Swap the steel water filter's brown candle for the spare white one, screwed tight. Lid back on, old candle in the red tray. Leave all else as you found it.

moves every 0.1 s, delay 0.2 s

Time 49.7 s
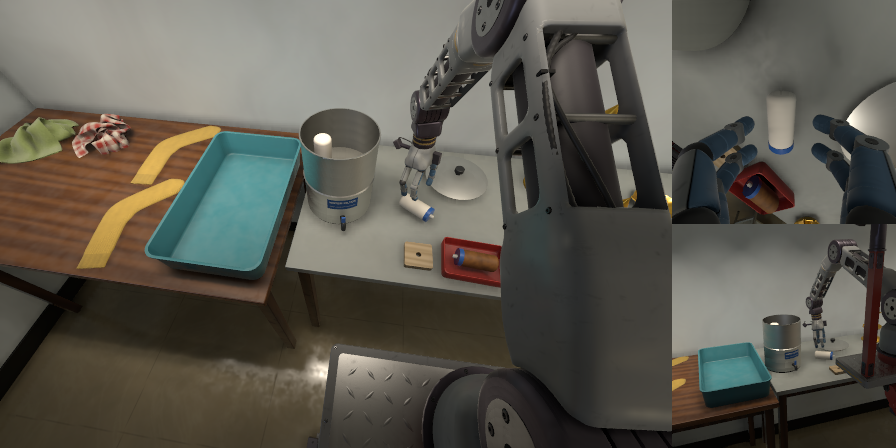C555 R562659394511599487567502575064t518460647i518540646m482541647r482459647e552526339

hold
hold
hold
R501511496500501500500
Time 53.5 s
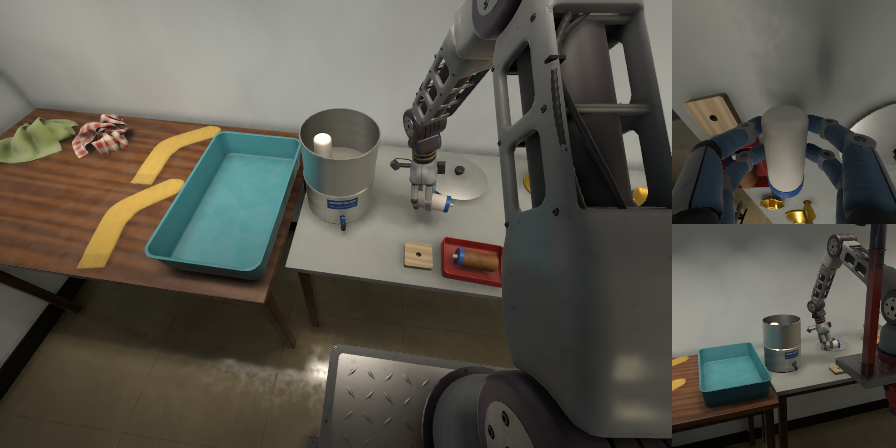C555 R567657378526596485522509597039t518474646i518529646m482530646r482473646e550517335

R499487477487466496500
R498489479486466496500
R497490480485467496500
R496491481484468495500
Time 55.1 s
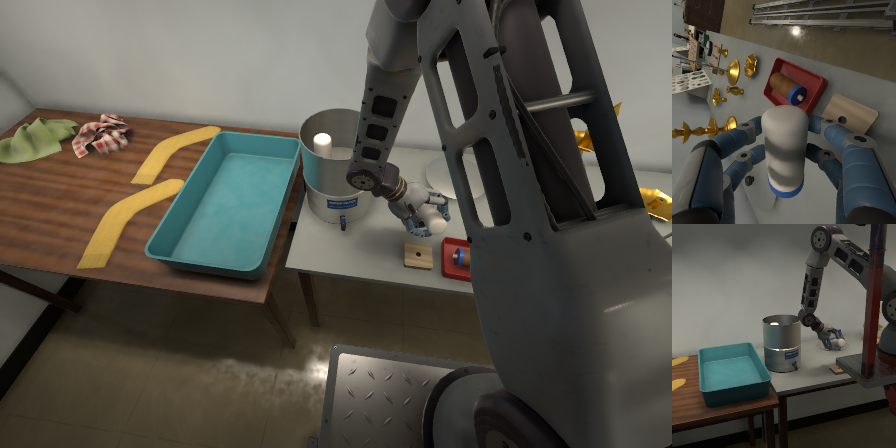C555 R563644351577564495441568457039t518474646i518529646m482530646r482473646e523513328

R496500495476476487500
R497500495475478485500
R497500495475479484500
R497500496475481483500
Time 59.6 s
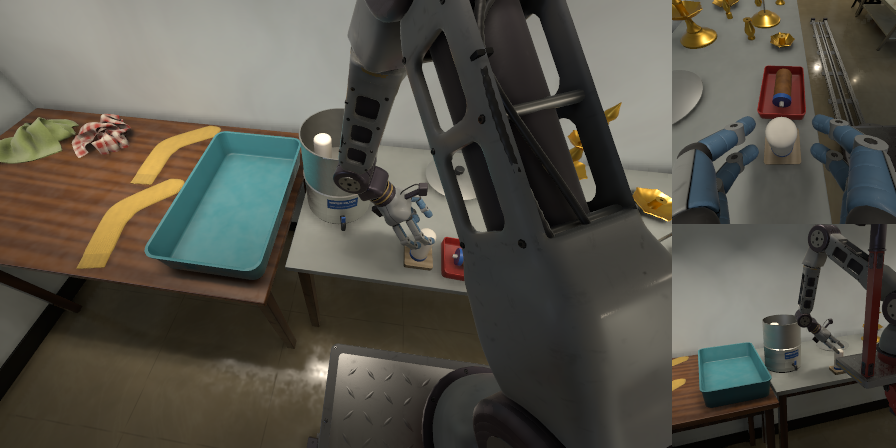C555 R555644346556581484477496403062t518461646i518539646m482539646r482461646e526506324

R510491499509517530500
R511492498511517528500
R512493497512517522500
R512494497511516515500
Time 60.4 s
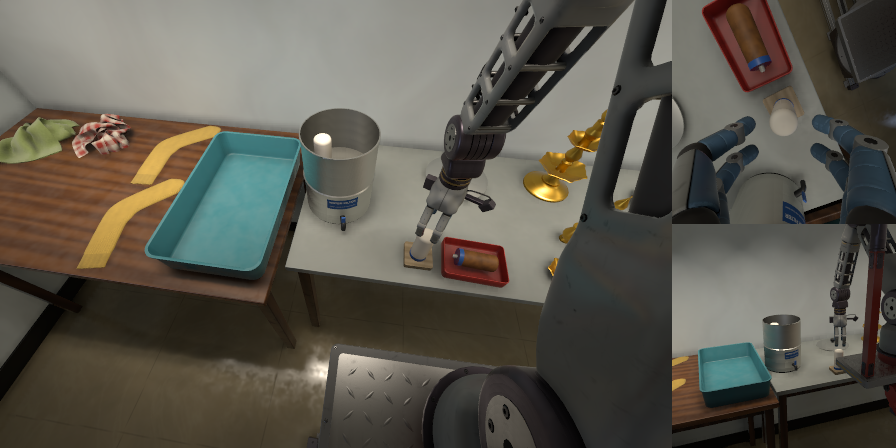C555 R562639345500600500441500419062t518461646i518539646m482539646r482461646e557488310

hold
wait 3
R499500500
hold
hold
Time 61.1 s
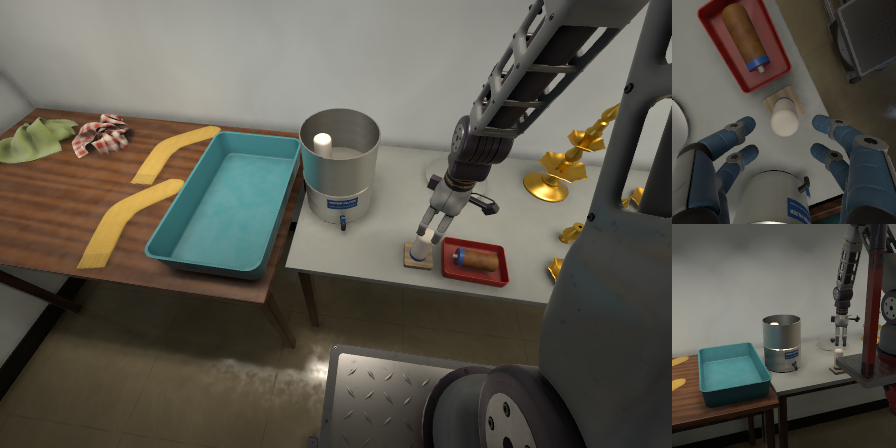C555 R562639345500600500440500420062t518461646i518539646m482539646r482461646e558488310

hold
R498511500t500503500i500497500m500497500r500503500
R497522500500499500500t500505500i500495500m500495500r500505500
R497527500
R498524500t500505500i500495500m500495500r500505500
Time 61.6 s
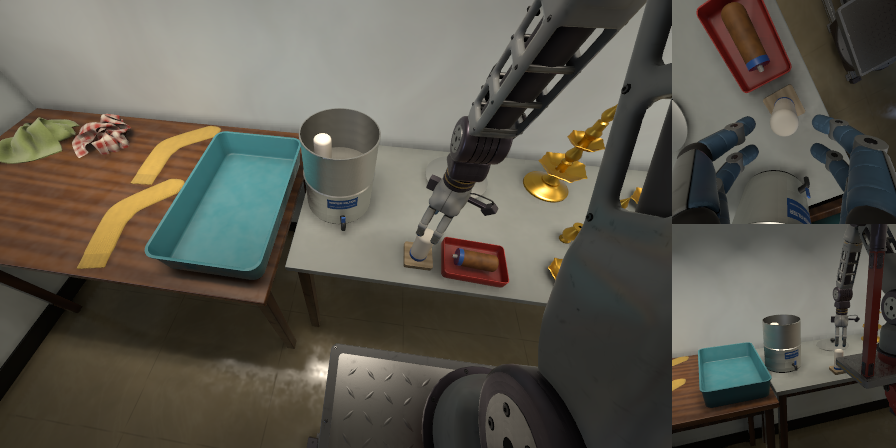C555 R561643345500600500441500419058t518463646i518537646m482537646r482463646e557491314

R499520501t500504500i500495500m500495500r500505500
R500515500i500494500m500495500r500505500
R500509500t500512498i500481496m500481496r500519496
R500505500t500501500i500499500m500499500r500501500
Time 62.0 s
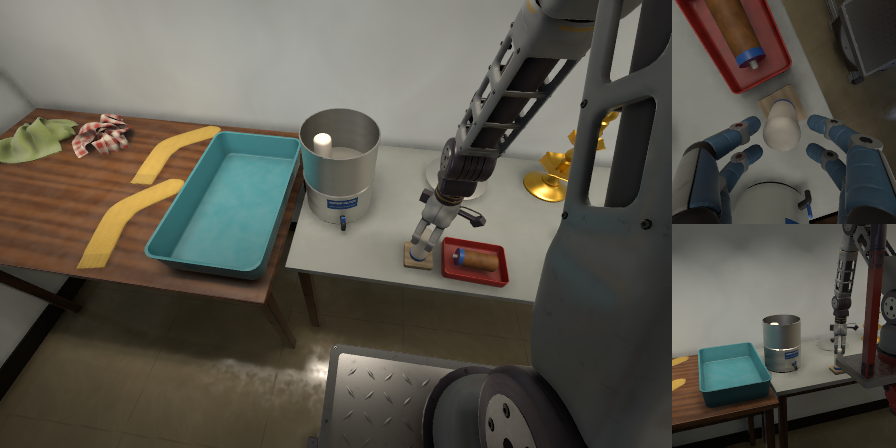C555 R560651345500600500441500419048t518468646i518533647m482533646r482468646e558498320

R500503500
Ri500509502m500508502r500493502
Ri500504501m500504501r500495501
Rr500499500
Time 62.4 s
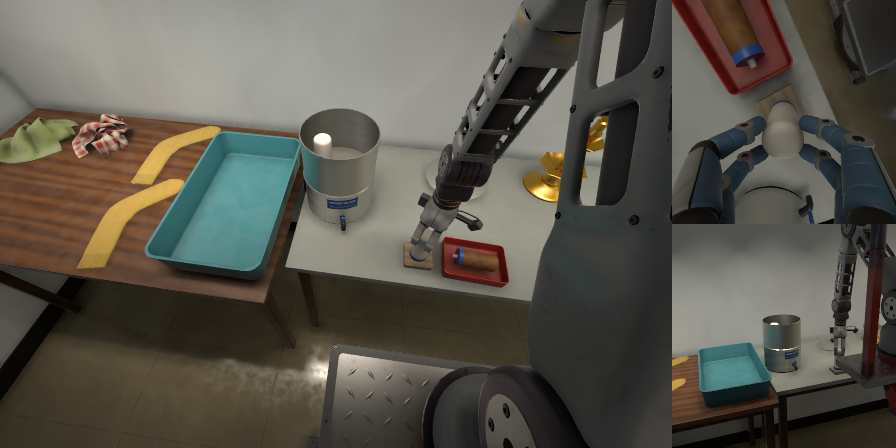C555 R560654345500600500441500419041t518471646i518528646m482528646r482471646e558499322

Rt500501501i500498500m500498500r500502500
R500501500t500504501i500495500m500495500r500505500
R500503500i500495500r500505500
R500503500t500506500i500495500m500495500r500505500
R500502500t500506500i500495500m500495500r500505500
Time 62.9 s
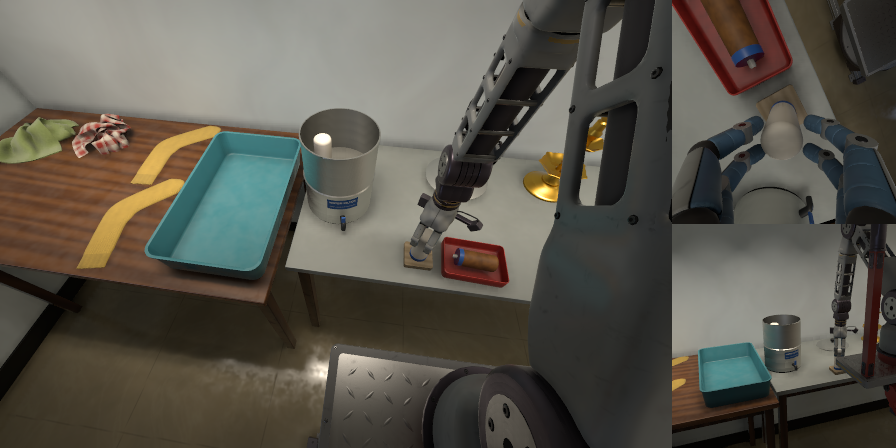C555 R560654345500600500441500419040t518472647i518528647m482528647r482471647e558500322

Rt500501500i500495500m500495500r500500499
Ri500495500m500494500r500499500
Ri500494500m500500499
Rt500512497i500490497m500490497r500514497
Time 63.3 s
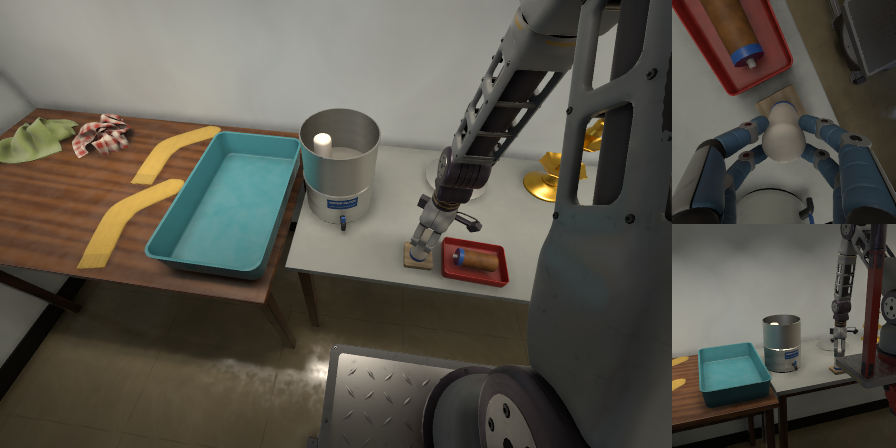C555 R560655345500600500441500419032t519475647i518523647m482524647r482474647e558500322

Rt500521493i500479491m500478491r500527491
R500499500t500524491i500474488m500473489r500531488
R500490500t500518493i500478490m500477491r500523491
R500478500t499516494m500476491
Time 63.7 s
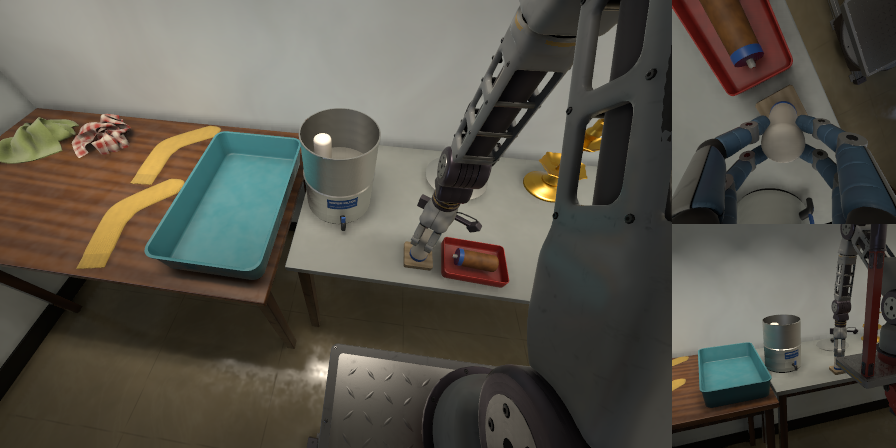C555 R560654345500600500441500419026t519479646i518521647m482522646r482477646e558500322

R499469502499499500500t499518493i500474489m500473489r500525490
R496465506498497500500t499519492i500472488m500471488r500527489
R491459513496495500500t499522491i500470486m500468486r500530487
R487453520495493500500t499522490i500469485m500468485r500531486
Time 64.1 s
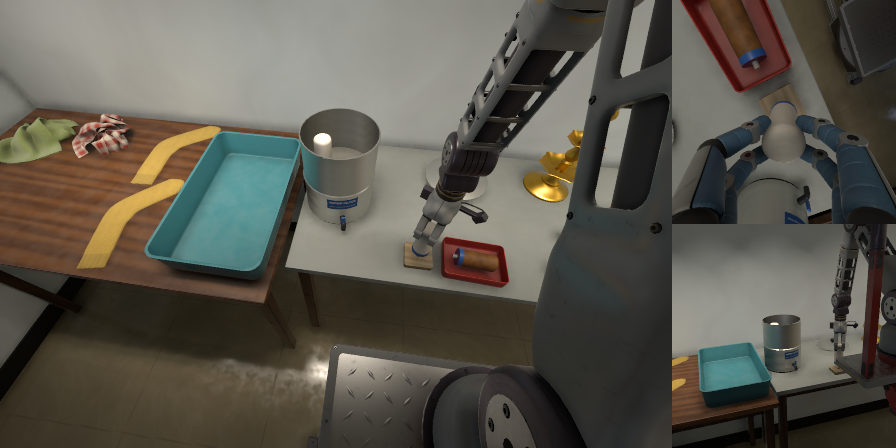C555 R559641347500600498444499418026t519479646i518521646m482522646r482477646e556491314

R484451525494492501500
R483450526495491501500
R481450527496491501500
R480450527496491500500
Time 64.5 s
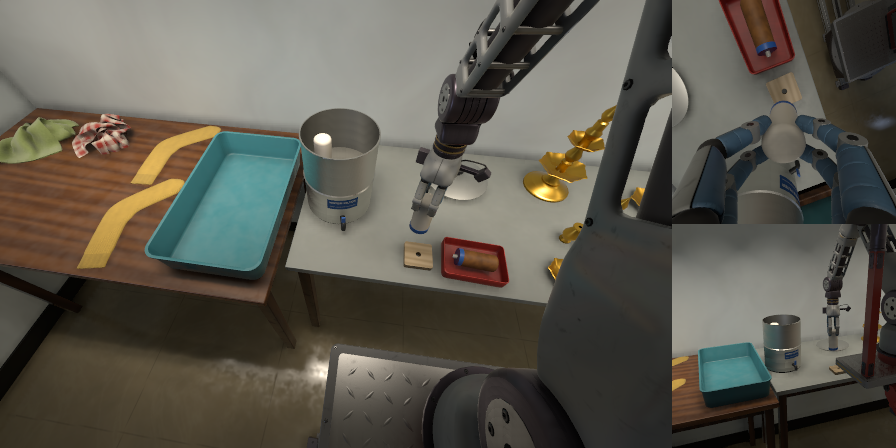C555 R553622356500600492453492412025t519479646i518520646m482522646r482478646e552483305

R480452527497491500500
R479452526498491501500
R477452527499491501500
R475454529499491501500
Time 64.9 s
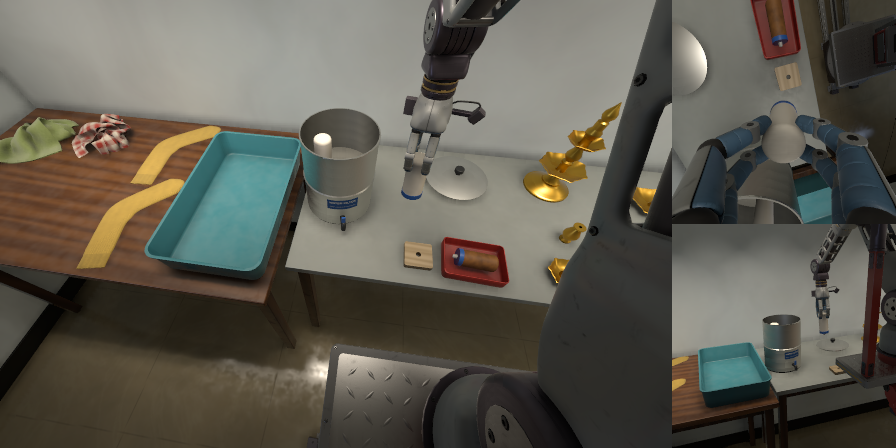C555 R544601368501599487465488407025t519479646i518520646m482522646r482478646e547481301

R473458530501490501500
R471464533502490501500
R468472537504490501500
R465482540505490501500
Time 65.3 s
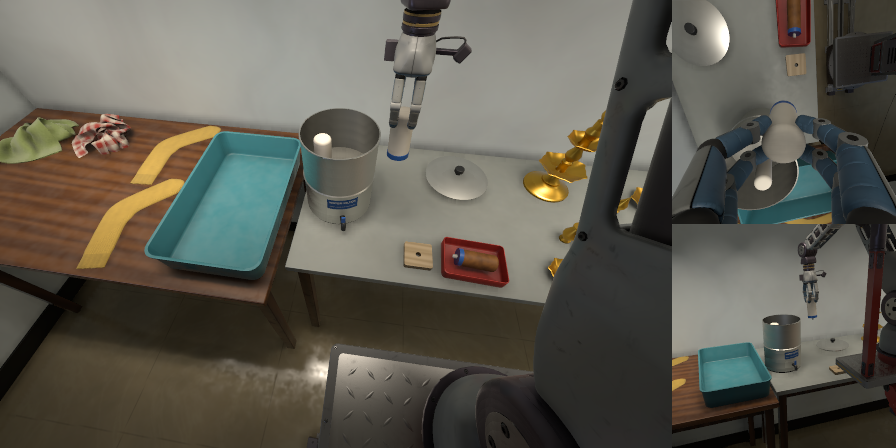C555 R531581383501599489481489402025t519479646i518520646m482522646r482478646e542482302

R467494537506491501500
R472503532506493502500
R480505523505496502500
R487504514504498501500
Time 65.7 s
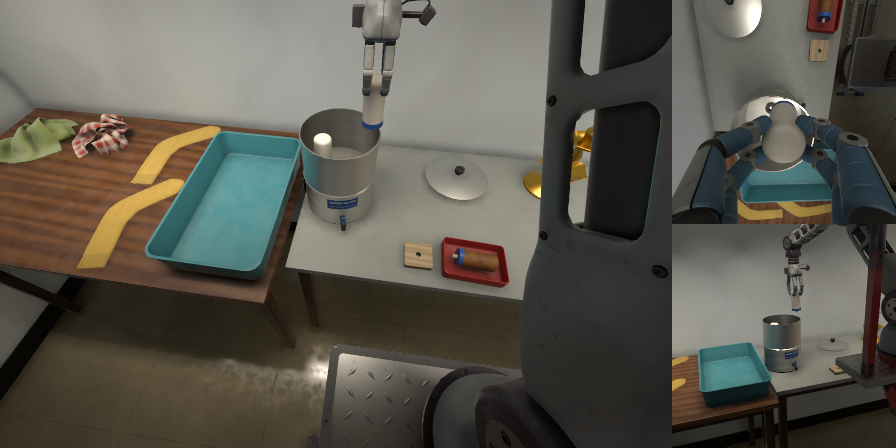C555 R519579397501600496493496400025t519479646i518520646m482522646r482478646e536489310

R493503508
R496502504501499500500
R499501502
hold
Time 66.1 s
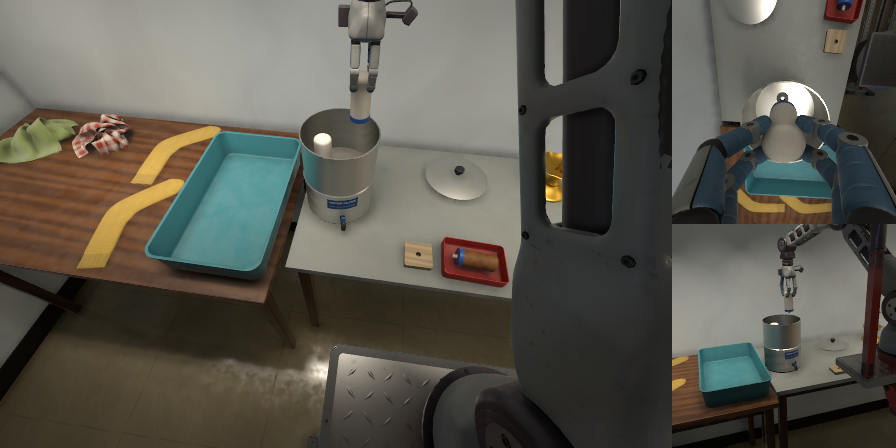C555 R515581401500600500495500400025t519479646i518520646m482522646r482478646e534491313

hold
hold
R500511500
R499524500
R499535501
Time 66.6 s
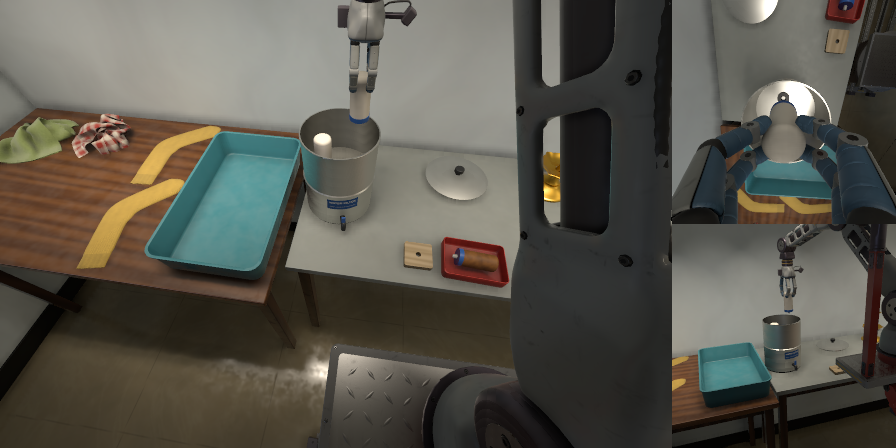C555 R515581402500600500495500400025t519479646i518520646m482522646r482478646e534492313

R499538500
R500541500
R500541500
R500540500
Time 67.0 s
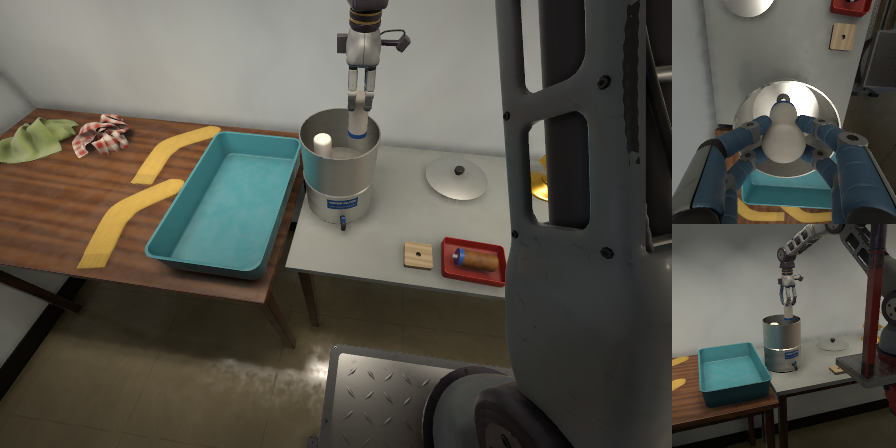C555 R515599402500600500495500400025t519479646i518520646m482522646r482478646e533496318

R500537500
R500527500t499521491i501469485m501468485r501531486
R500519500i501469485m501468485r501531486
R500511500i501469485m501468485r501531486
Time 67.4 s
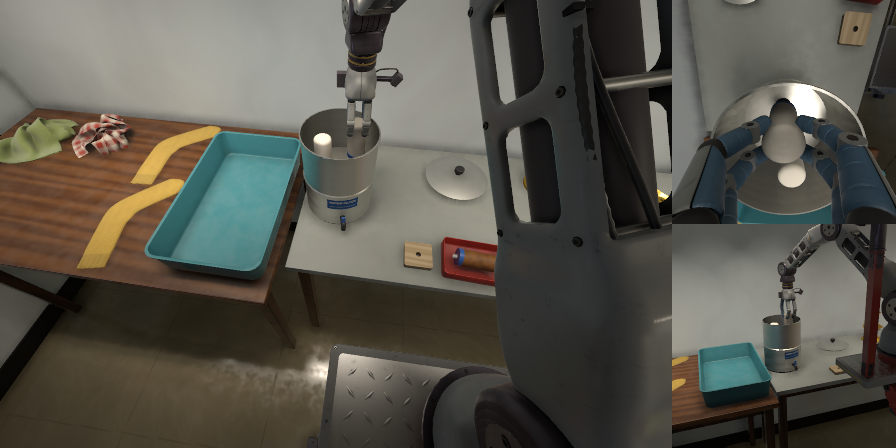C555 R515615402500600499495499400025t519479646i518520646m482522646r482478646e532502323

R500509500i501469485m501468485r501531486
R500508500i501469485m501468485r501531486
R500507500i501469485m501468485r501531486
R499504499i501469485m501469486r501531486
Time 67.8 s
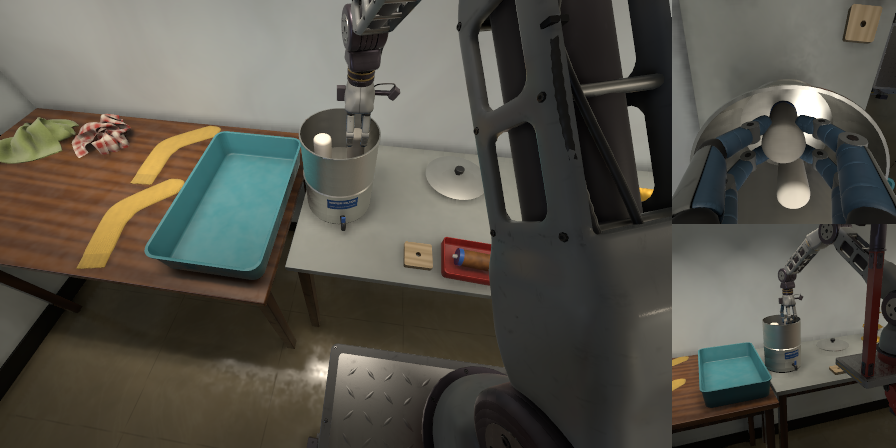C555 R515619402500600500495500400025t519479646i518520646m482521646r482477646e532504324

R499504499i501469485m501469486r501531486
R499504499500500500500i501470485m501469486r501531486
Ri502470485m502469486r502531486
R499504499500502500500t498519492i502473487m502472488r502528488
R499504499500513500500t498515495i502478491m502478492r502522491
R498504499499527500500t498512496i502482493m502482494r502519493
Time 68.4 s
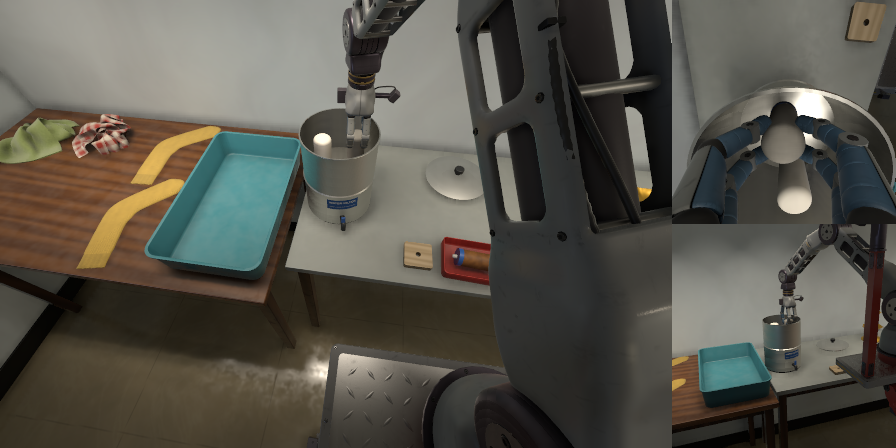C555 R515619402500600501494500400025t519479646i518520646m482521646r482477646e532504324

R498504499499541500500t499511497i502485495m502484495r502516495
R499504499500550500500t499510497i502487496m502486496r502515496
R499504499500554500500t499509497i502487496m502486496r502514496
R499504500499555500500i502488496m502487496r502513496
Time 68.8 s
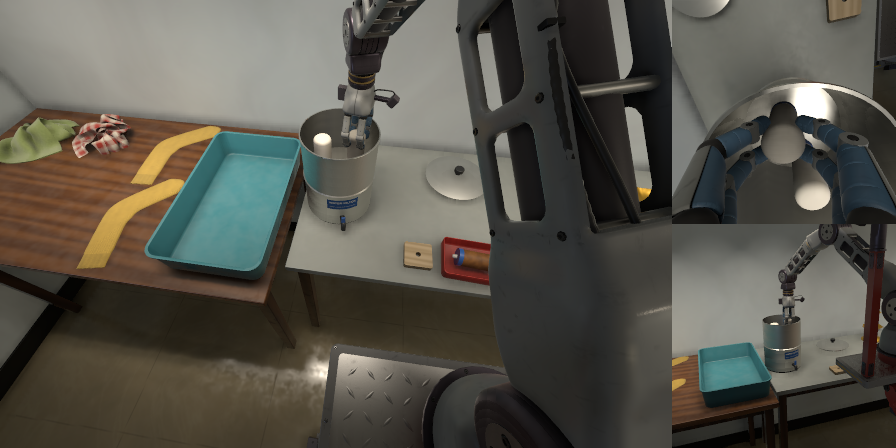C555 R515619402500600501443500418026t519478647i518520646m482522646r482477646e532504324

R499504500499555501500i502489496m502488496r502513496
R499504499500554501500i502488496m502488496r502513496
R499504499500554500500t499510497i502487495m502486496r502515495
R499504499499555500500t499512497i502485495m502484495r502517495
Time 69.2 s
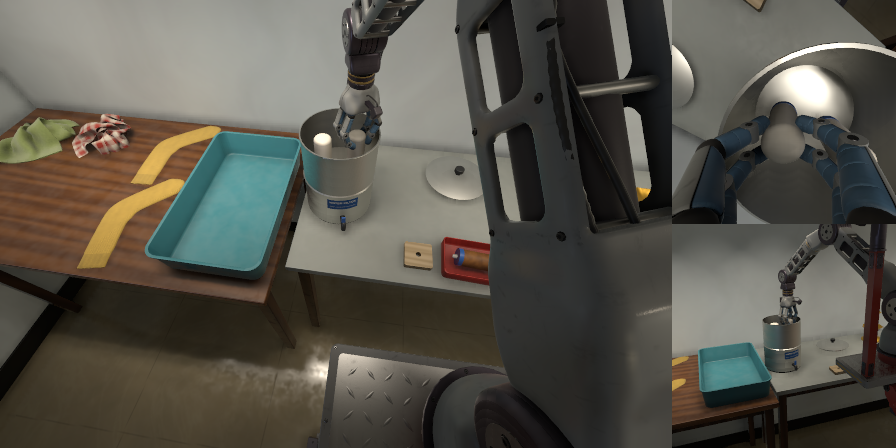C555 R515620402500600501401500485027t519478646i518521646m482522646r482477646e532504324

R500504499499555501500t499512496i502484494m502483494r502518494
R500504499500555501500i502484494m502483494r502518494
R500504499500555501500i502484495m502483495r502517495
R500504499499555501500t499511497i502484495m502483495r502516495
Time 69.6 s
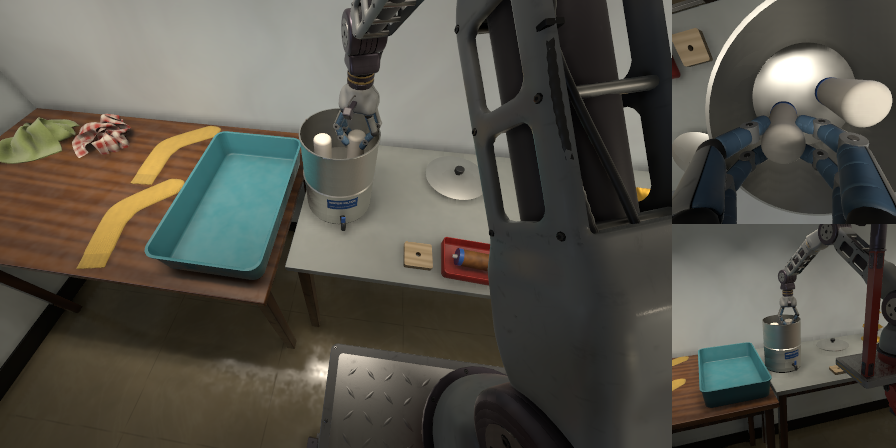C555 R515620402500600501421500561026t519478646i518521646m482522646r482477646e532504324

R500504499499555501500i502484495m502483495r502517495
R500504499499555500500i502484494m502483495r502516495
R500504498500555500500i502484494m502484495r502516495
R500504498500555500500t499510497i502485495m502484496r502515496
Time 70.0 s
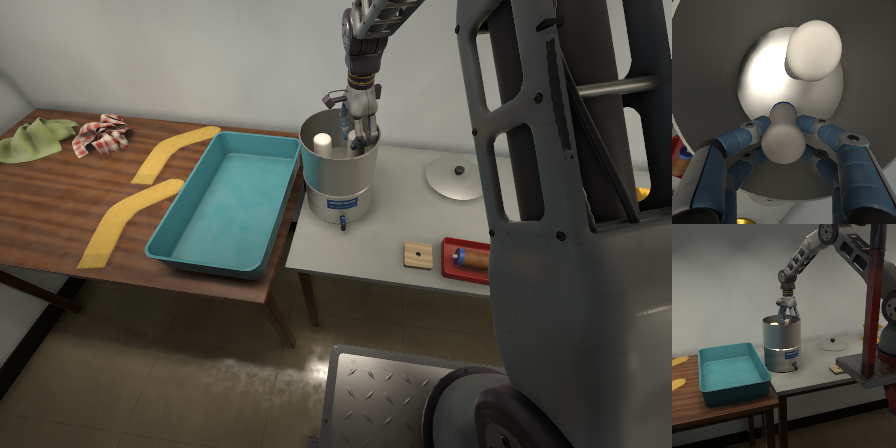C555 R515620402500600500480500598026t519479646i518521646m482522646r482477646e532505325

R500504498500555501500t499509497i502486495m502485496r502514496
R500504498499555501500i502486495m502486496r502512496
R500504498499555501500t499508498i502486496m502486496r502512497
R500504498499555500500i502486496m502486496r502511497
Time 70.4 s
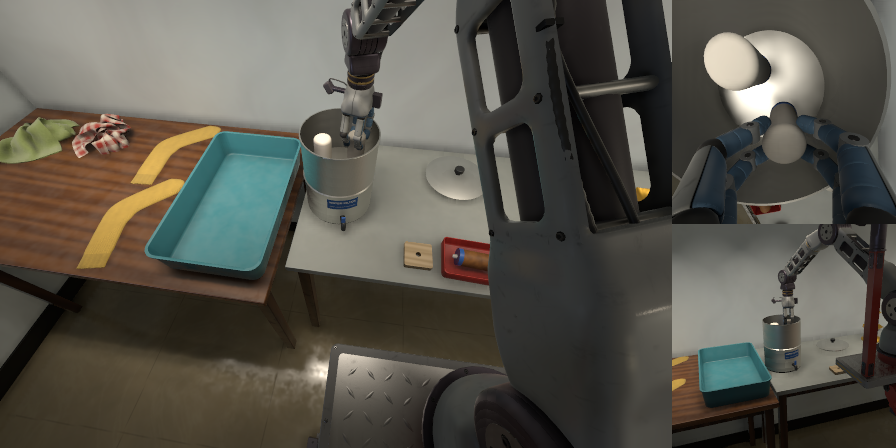C555 R515620402500600500566500576027t519479646i518522646m482523646r482478646e532505325

R500504498500555500500i502486496m502486496r502512497
R499504498500554500500i502487496m502486497r502511497
R499503498500554501500i502487496m502487497r502511497
R499502498499555501500t499507498i502488496m502488497r502510497
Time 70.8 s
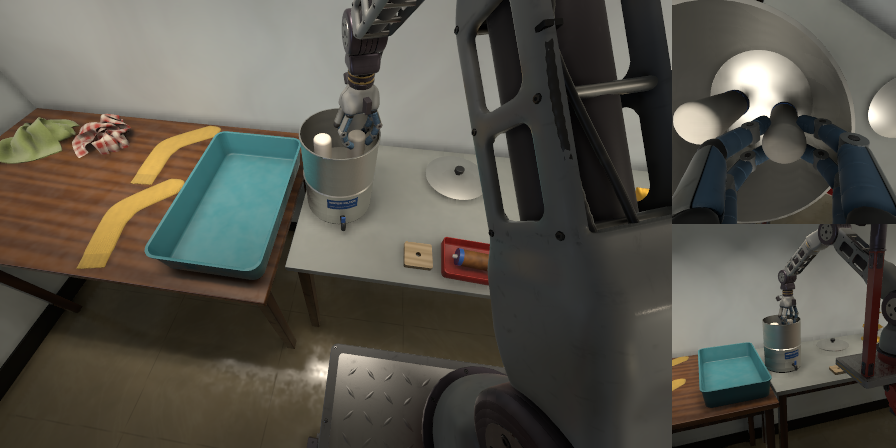C555 R515620402500600501600500505027t519479647i518522646m482523646r482478646e531505325

R499501498499555501500i502488496m502488497r502510497
R499500498500553500500i502489497m502489497r502509498
R499499498500546500500t499506498i502489497m502489497r502509498
R499498498500536500500i502490497m502490498r502509498
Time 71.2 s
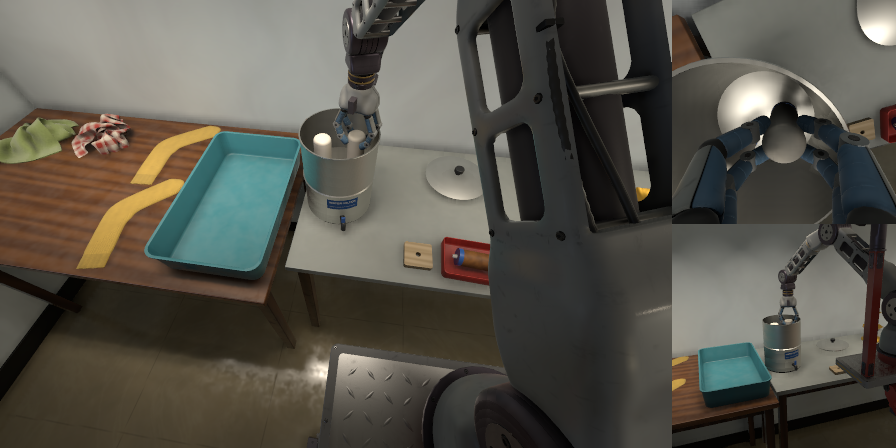C555 R515620402500600500579500439027t519478647i518522646m482523646r482477646e532504324

R499498498500521500500i502490497m502490498r502509498
Ri502491497m502491498r502509497
R498499499i502491497m502491498r502510497
Ri502491497m502491498r502509497
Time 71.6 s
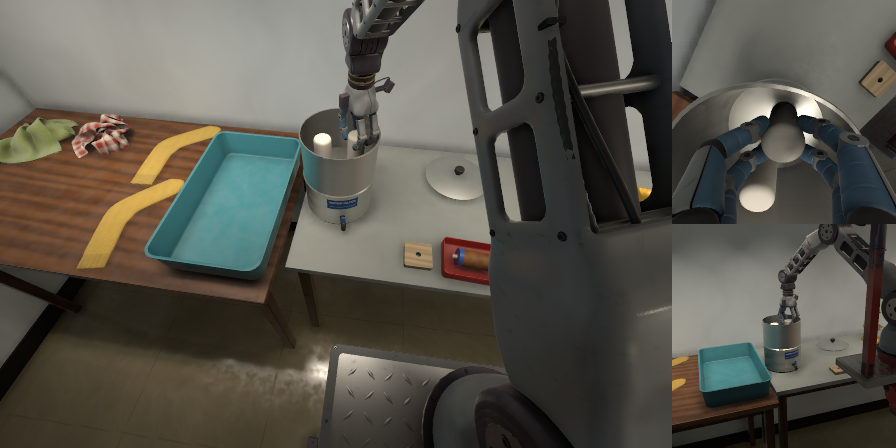C555 R515620402500600500546500411028t519477647i518521646m482522646r482476646e532504324

Rt499505498i502493498m502493498r502507498
R499498499t500502499i501498499m501498499r501502499
Rt500499500i500501500m500501500r500499500
R499497499
R499496499t500499500i500501500m500501500r500499500
R499495500i500501500m500501500
R500494500500498500500t500498500i500502500m500503500r500497500
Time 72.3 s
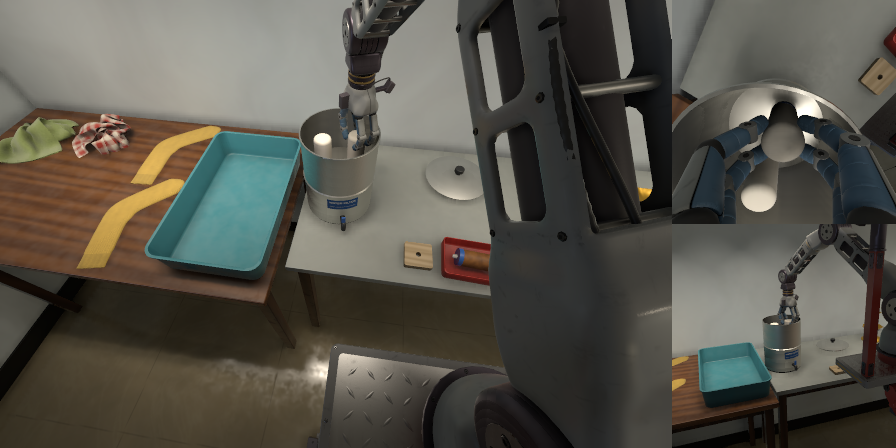C555 R515619402500600500546500411032t519475647i518523647m482524647r482475646e532504324

R500493500500487500500t499494499i500507499m500506500r500494500
R500493500500473500500t499493499i500508499m500506500r500495500
R500494500500459500500t500496500i500505500r500497500
R501494500499450500500
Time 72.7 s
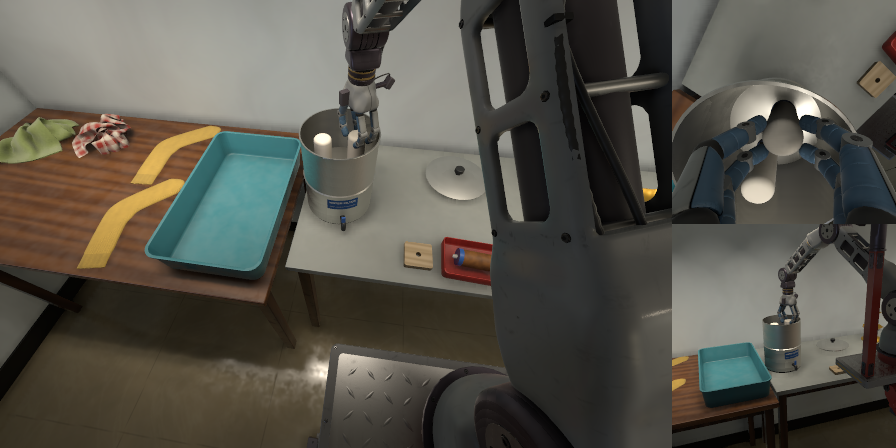C555 R515616402500600500558500418040t519471647i518527646m482527647r482471647e532503323

R501496500499447500500t500501500
R500499500500446500500
R499500499501446500500
R500500499500446500500
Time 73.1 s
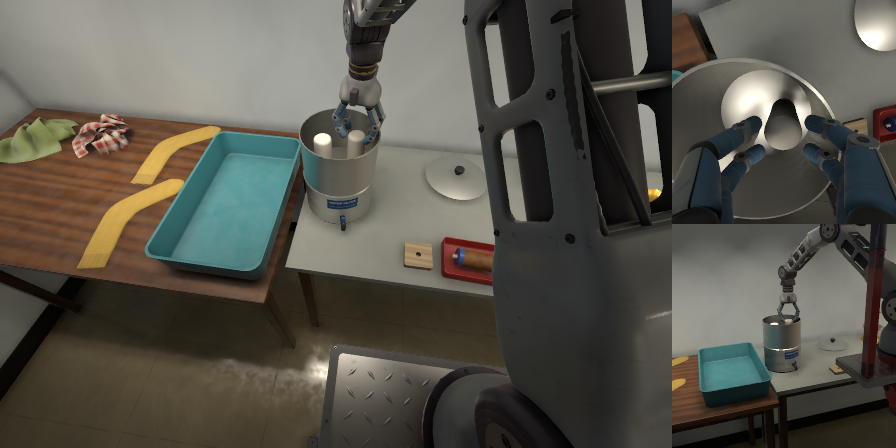C555 R515614402500600500598500478046t519469647i518531647m482530647r482469647e532502323

R500500500500446499500
R500500501500446500500
R500500500500446500500
R501500500500446500500
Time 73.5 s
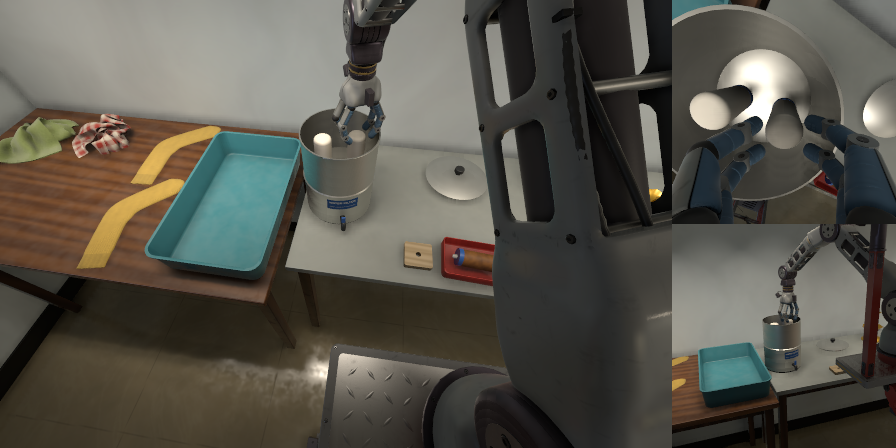C555 R515614402500600500577500564045t518469646i518531647m482530647r482469647e532502323

R500500500500446500500
R500500500500446500500
R500500500500446500500
R500500500500446500500
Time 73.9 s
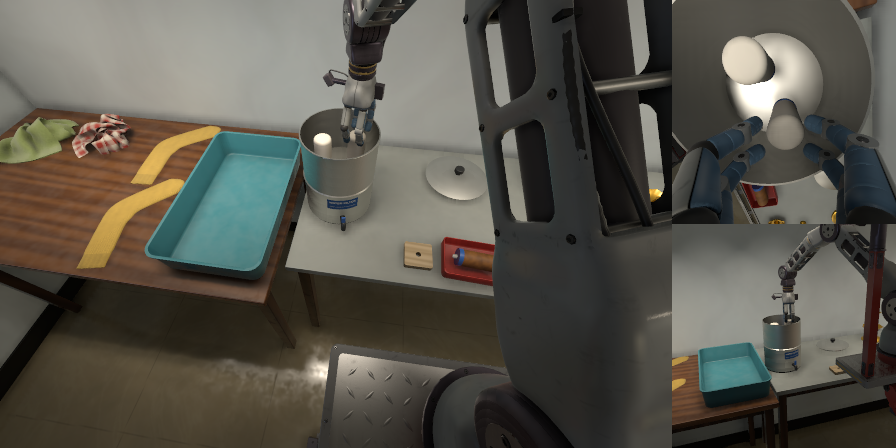C555 R515614402500600500517500599045t518469646i518531647m482530647r482469647e532502323

R500500500500446500500
R500500500500446499500
R500500500500446499500
R499500500500446500500
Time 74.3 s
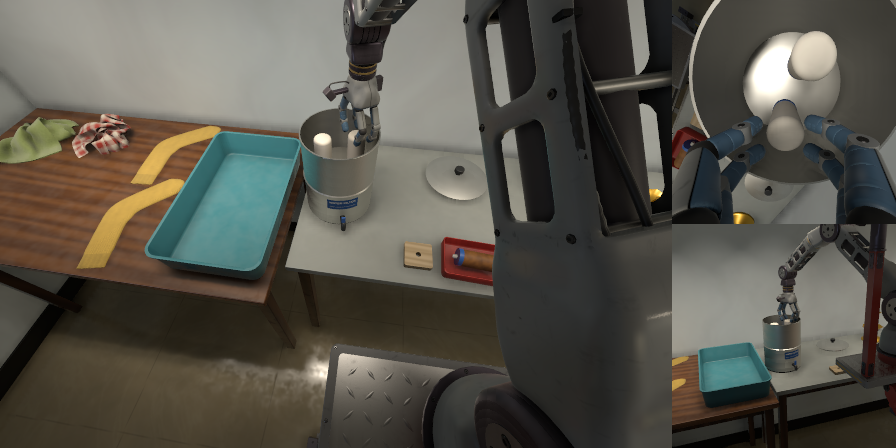C555 R515614402500600500432500574045t518469646i518531647m482530647r482469647e532502323

R500500500500446500500
R500500500500446500500
R500500500500446500500
R500500500500446500500
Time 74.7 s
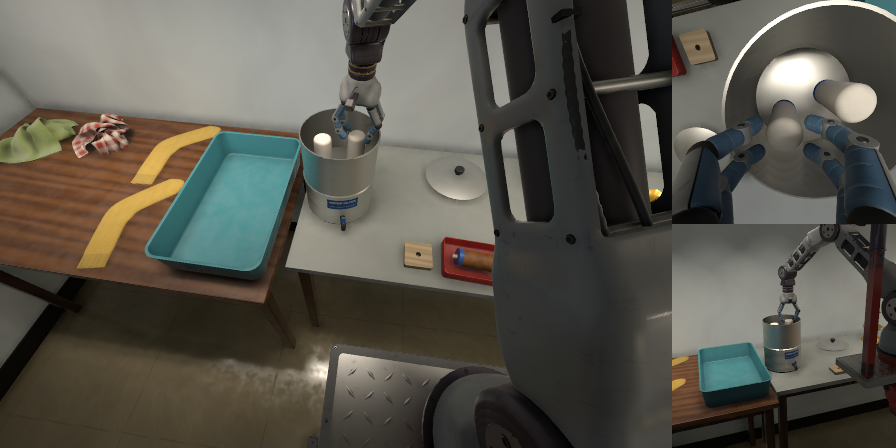C555 R515614402500600500401500512045t518469646i518531647m482530647r482469647e532502323

R500501500500445500500
R500503500500445499500
R500506500500446499500
R500508500500448500500
